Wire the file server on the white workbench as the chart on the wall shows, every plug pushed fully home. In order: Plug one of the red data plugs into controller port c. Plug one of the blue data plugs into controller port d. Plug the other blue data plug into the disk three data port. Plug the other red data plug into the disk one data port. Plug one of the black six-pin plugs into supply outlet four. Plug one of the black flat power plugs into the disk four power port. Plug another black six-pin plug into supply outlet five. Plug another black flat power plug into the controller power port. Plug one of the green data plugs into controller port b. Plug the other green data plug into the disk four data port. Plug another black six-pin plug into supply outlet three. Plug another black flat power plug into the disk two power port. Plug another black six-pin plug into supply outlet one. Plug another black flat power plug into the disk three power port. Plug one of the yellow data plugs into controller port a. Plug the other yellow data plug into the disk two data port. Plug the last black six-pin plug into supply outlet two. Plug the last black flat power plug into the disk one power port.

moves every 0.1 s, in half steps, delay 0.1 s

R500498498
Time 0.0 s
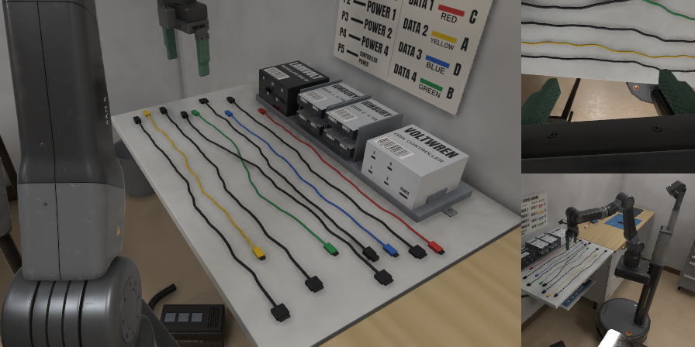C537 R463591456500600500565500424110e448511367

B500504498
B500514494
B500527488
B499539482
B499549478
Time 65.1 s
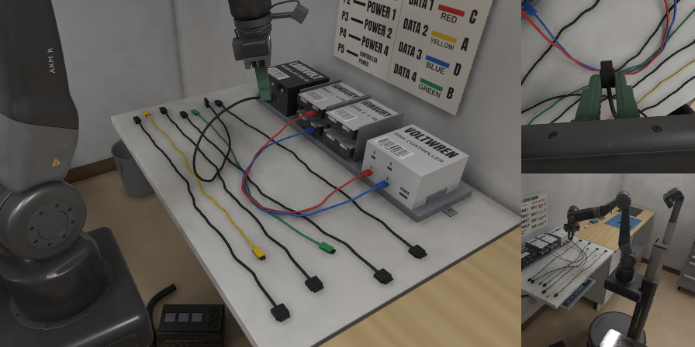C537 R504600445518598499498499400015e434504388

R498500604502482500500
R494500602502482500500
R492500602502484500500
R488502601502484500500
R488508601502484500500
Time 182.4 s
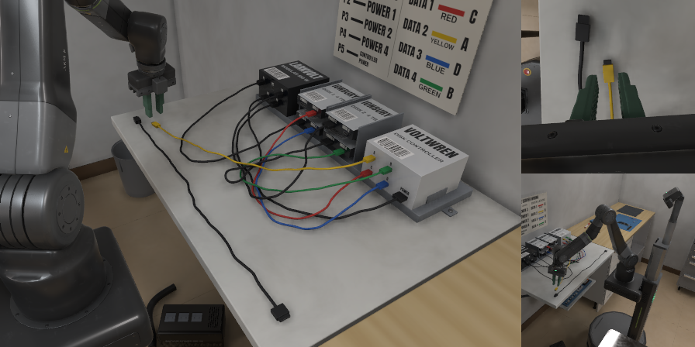C537 R430640496488598513573500568022e418519424

hold
hold
R502498498
R504498498
hold
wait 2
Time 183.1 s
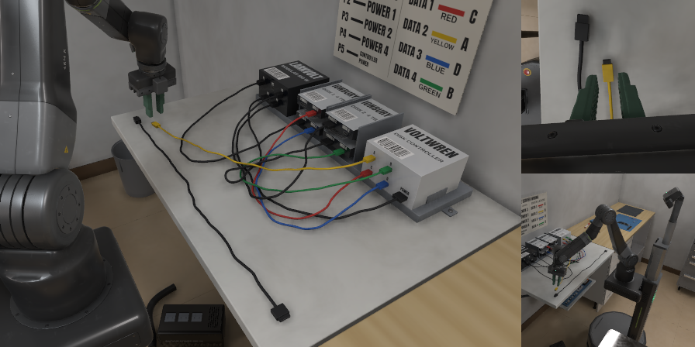C537 R430640496488598513573500568022e419519424

R500510496
R500522496
R500532498
R500534500
R500526498
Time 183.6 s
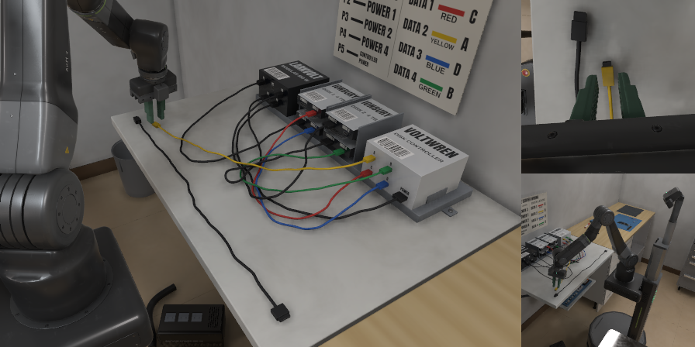C537 R430647496488598513573500568022e419521427

R500514498
R500506496
hold
hold
R498498498500500500478
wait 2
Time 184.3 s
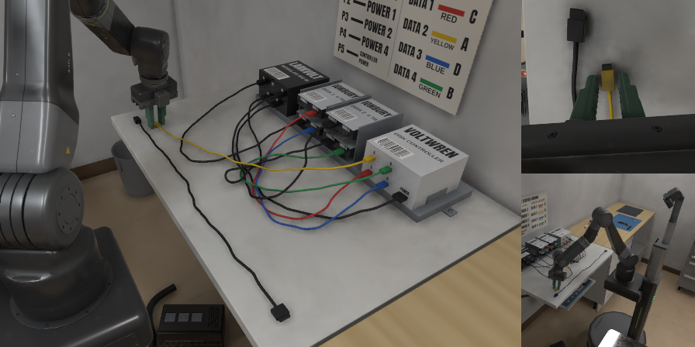C537 R430649496488598513573500568022e419522429

hold
hold
hold
hold
hold
R502486496500508500500
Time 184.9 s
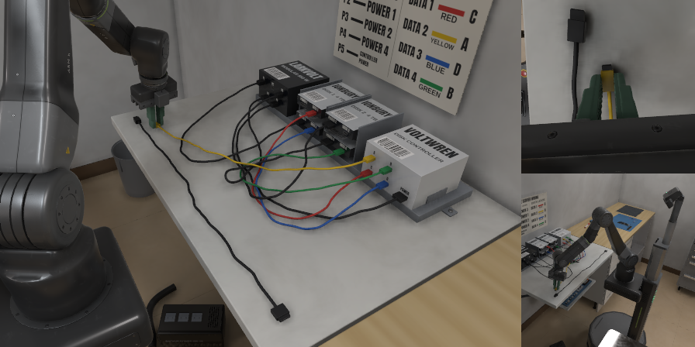C537 R430649496488598513573500568013e419522429

R507470490500520500500
R513446481500528500500
R520426473500532500500
R539420465500534500500
R557426458500536500500
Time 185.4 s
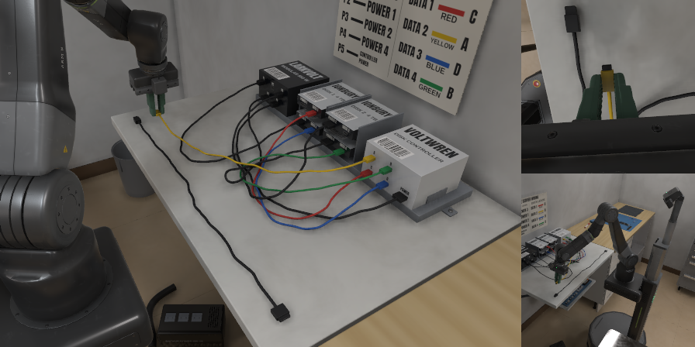C537 R436634491492598516588500547013e420514416

R572440455500536500500
R584454452498534500500
R592472451498534500500
R596482453500536500500
R596488453500536498500
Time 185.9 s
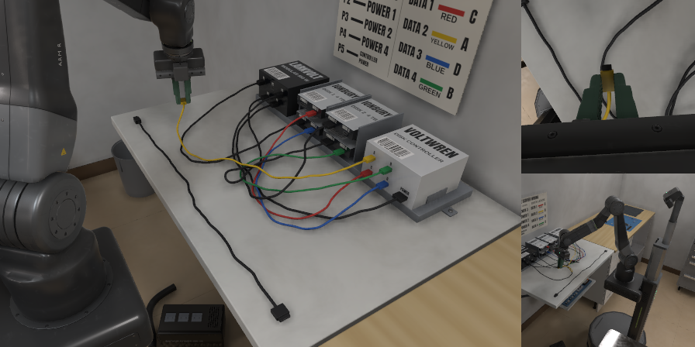C537 R459623478497598517599501515013e427508403

R596490451500534498500
R596492453500534498500
R598492453500536500500
R598492453498536500500
R598490451498534498500
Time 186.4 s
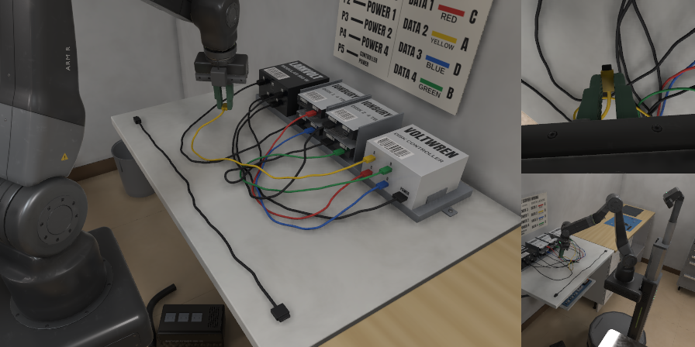C537 R486620466502598517598501481013e436508399

R596490453500534498500
R596492453500536498500
R596492453500536500500
R596490453500536500500
R598494455500534498500
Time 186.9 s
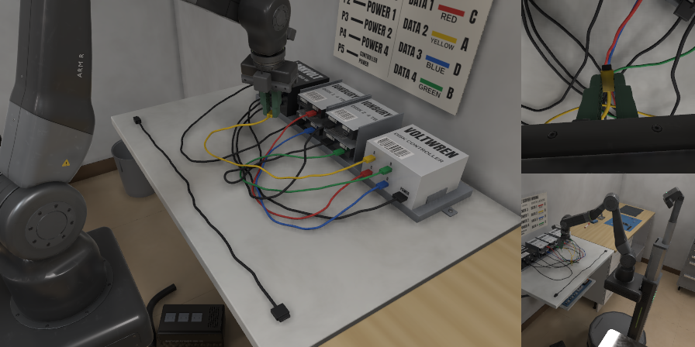C537 R513618453508598516586501449013e446510397

R598498457498534498500
R597506463498536500500
R596518471500536498500
R579532486500534498500
R558538498500534498500
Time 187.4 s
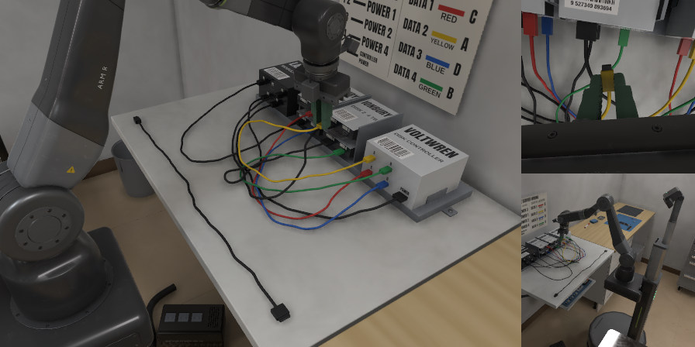C537 R539622445513599511565500424013e461517401

R536530507500528498500
R517520507500520498500
R506508504500512500500
R500502500
hold
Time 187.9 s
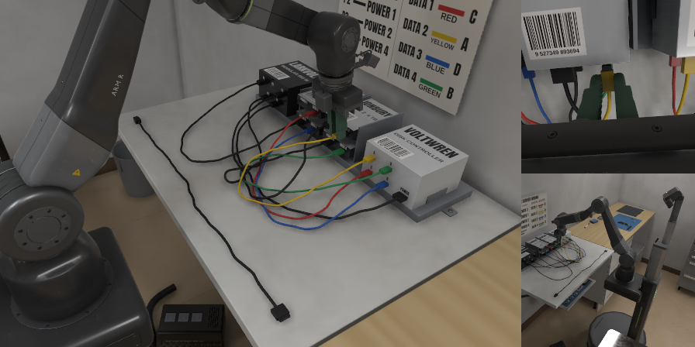C537 R545627447515599509551500414013e466522404

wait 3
R496498500
hold
hold
R498500498
hold
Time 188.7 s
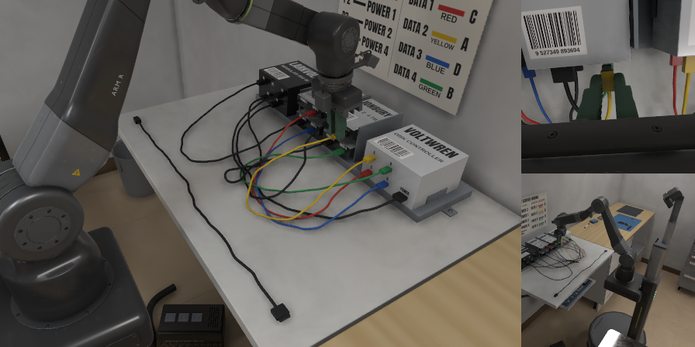C537 R544628447515599509551500414013e466522404

hold
R500498500
R504498502
R506498502
R508498505
R512500505
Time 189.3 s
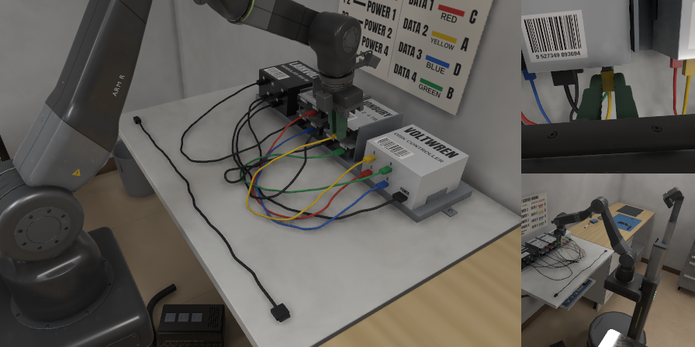C537 R545627447515599509551500414013e467522405

R513500507
R515500509
R519500512502500496500
hold
hold
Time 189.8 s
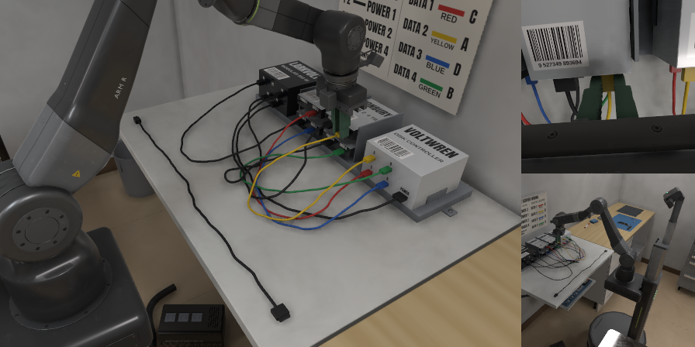C537 R547627448513599508551500414013e469524406

R508500503
R502500500
R498500498
R496500498
hold
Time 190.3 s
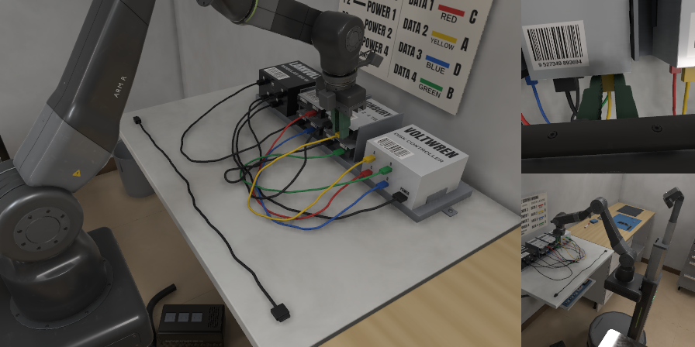C537 R547627448515598509551500414013e467523405

hold
R498500498500500500510
R498500498500500500509
hold
hold
R494492496500496500500
